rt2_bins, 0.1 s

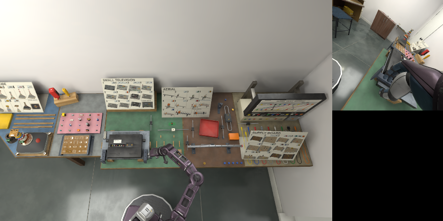R 458 86 930, -6 0 -100, -23 97 2, 24, tips 13 21 104, 20 57 106, 5 58 105, -8 34 56, -18 33 50. Base. Camera 141 -98 2472, 41 13 -90, 33 -95 1

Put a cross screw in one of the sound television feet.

0 133 111 128 129 126 120 216 129 137 126 127 124 126 128 123 126 128 128 126 128 128 127 128 128 128
